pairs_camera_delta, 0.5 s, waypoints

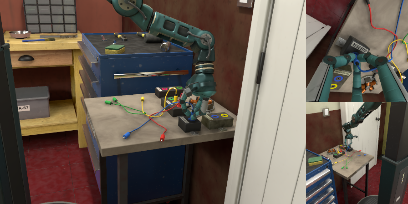R 133 40 998, -22 82 53, -37 -57 73, 7, tips 0 -13 151, 8 4 149, -11 6 151. Base. Camera 1246, 3 -93 -36

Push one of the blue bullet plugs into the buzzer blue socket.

position x=+0 y=+0 z=-1 rotation rx=+0.2 ry=+0.1 rz=+0.2 grip=+27 thumb thumb_x=+0 thumb_y=+31 thumb_z=-21 index index_x=-33 index_y=-19 index_z=-32 middle middle_x=+37 middle_y=-21 middle_z=-33 | base forward=+0 left=+0 turn_left=+0.0
